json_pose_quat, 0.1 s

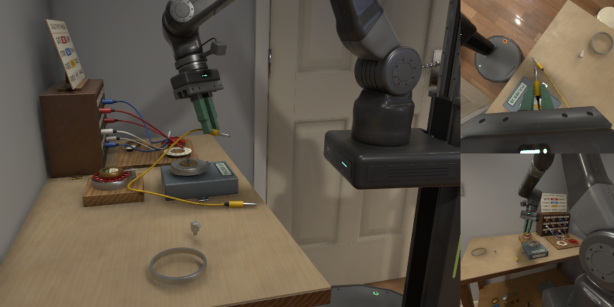R 507 138 162, -26 25 -93, 65 76 2, 13. Base. Camera 529 975 363, -7 -95 -30, -100 8 -1
{"arm": {"position": [0.507, 0.138, 0.162], "rotation": [0.169, -0.338, -0.923, -0.074], "gripper": 0.013}, "base": [0.000, 0.000, 0.000]}

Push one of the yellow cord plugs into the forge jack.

{"arm": {"position": [0.517, 0.132, 0.170], "rotation": [0.155, -0.411, -0.895, -0.081], "gripper": 0.000}}
